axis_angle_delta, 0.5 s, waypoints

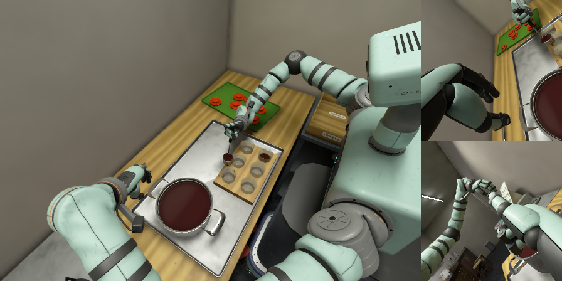R 409 32 243, -74 64 22, 67 74 6, 0, tips 54 80 67, 19 38 47, 4 38 45. L 521 358 308, 11 -15 -98, -37 91 -17, 27, tips 12 -19 105, 17 -58 105, 4 -59 105. Base. Camera 238 466 772, 36 -54 -76, -84 -54 -2

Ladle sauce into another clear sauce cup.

right position: -0.5 -8.9 -1.1; rotation: -0.04 -0.04 -1.00 5.5; thumb: 0.0 0.0 0.0; index: 0.0 0.2 0.0; middle: 0.0 0.2 0.0
left position: 0.0 0.0 0.0; rotation: 0.96 -0.28 0.00 0.1; gripper: 2.6; thumb: 0.0 0.0 0.0; index: -0.1 0.0 0.0; middle: 0.0 0.0 0.0
base: 0.0 0.0 0.0
